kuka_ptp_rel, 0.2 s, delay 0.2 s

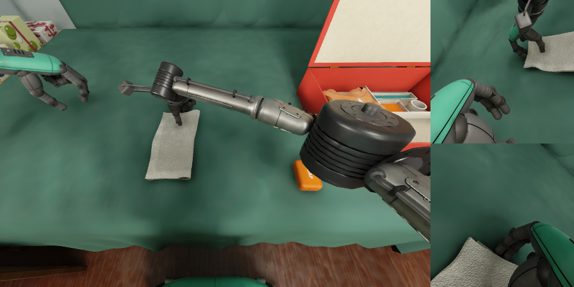R joints 101 -2 -85 61 40 -72 69, 690 116 17, -4 0 -100, 100 1 -4, 46, tips 15 16 125, 24 78 126, 6 77 125, -10 40 66, -21 39 60. L joints 85 75 -49 93 102 -68 -34, 618 359 148, 0 0 -100, -69 73 0, 34, tips 15 -23 125, 24 -71 125, 7 -72 126, -10 -40 66, -22 -39 59. Torso joints 21. Base. Head 0 27. Camera 294 0 436, 56 0 -83, 0 -100 0

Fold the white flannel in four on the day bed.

R: PTP_REL {A1 -0.01, A2 0.30, A3 0.02, A4 0.79, A5 -0.10, A6 -0.38, A7 0.31}
R: GRIP(10.8)
R: SET_thumb({thumb_x 1.0, thumb_y 19.0, thumb_z -5.2})
R: SET_index({index_x -1.0, index_y -9.9, index_z -1.2})
R: SET_middle({middle_x 0.0, middle_y -9.3, middle_z -2.2})
R: SET_ring({ring_x 0.0, ring_y 0.0, ring_z -1.0})
R: SET_little({little_x 0.0, little_y 0.0, little_z -1.0})
L: GRIP(33.7)
